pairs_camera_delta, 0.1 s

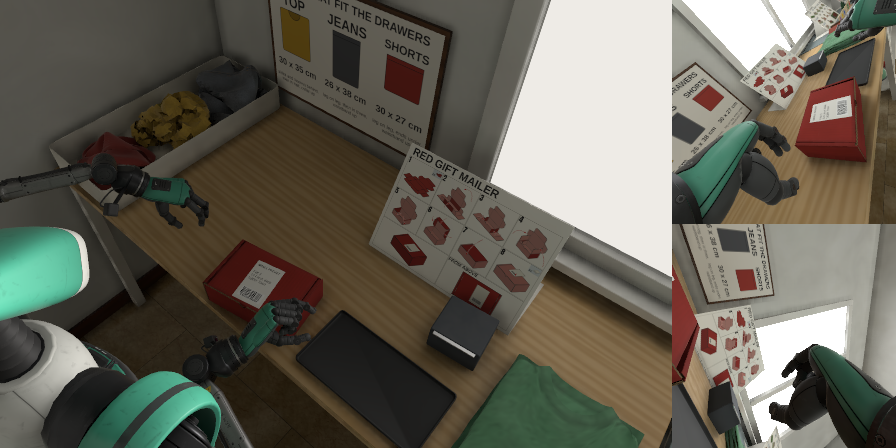R -58 200 1014, 93 15 35, 20 -97 -11, 25, tips 15 19 124, 15 74 125, 6 43 74, -10 40 66, -21 39 60. L -346 -5 1192, 20 62 76, -97 21 8, 40, tips 15 -20 124, 24 -74 125, 6 -75 125, -10 -40 66, -21 -39 60. Base. Camera 1854, 1 -65 -76

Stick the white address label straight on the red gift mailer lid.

done
